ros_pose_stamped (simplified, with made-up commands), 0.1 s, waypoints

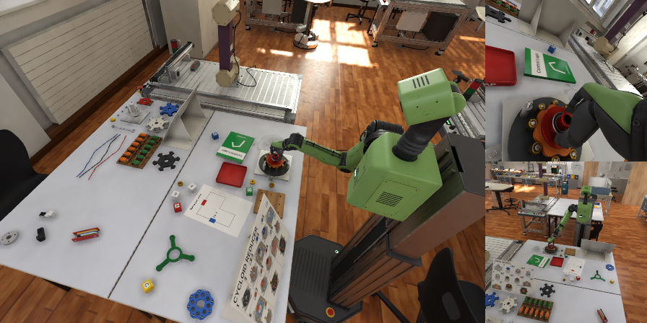R 461 -334 802, -1 0 -100, 78 -63 -1, 30, tips 14 16 124, 15 79 125, 7 44 63, -10 42 56. Base. Camera 336 625 1789, 22 -64 -74, -93 -35 3
pose: {position: {x: 0.4610, y: -0.3340, z: 0.8024}, orientation: {x: -0.903, y: -0.430, z: 0.004, w: 0.002}}
gripper: {position: 0.0297}
thumb: {thumb_x: 0.0145, thumb_y: 0.0165, thumb_z: 0.1244}
index: {index_x: 0.0145, index_y: 0.0787, index_z: 0.1251}
middle: {middle_x: 0.0065, middle_y: 0.0436, middle_z: 0.0630}
ring: {ring_x: -0.0098, ring_y: 0.0421, ring_z: 0.0558}
base: {forward: 0.0000, left: 0.0000, turn_left: 0.000}

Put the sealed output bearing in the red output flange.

pose: {position: {x: 0.4781, y: -0.3272, z: 0.8242}, orientation: {x: -0.901, y: -0.433, z: 0.005, w: 0.002}}
thumb: {thumb_x: 0.0145, thumb_y: 0.0163, thumb_z: 0.1244}
index: {index_x: 0.0145, index_y: 0.0787, index_z: 0.1252}
middle: {middle_x: 0.0065, middle_y: 0.0437, middle_z: 0.0680}
ring: {ring_x: -0.0098, ring_y: 0.0411, ring_z: 0.0598}
base: {forward: -0.0002, left: 0.0000, turn_left: 0.000}
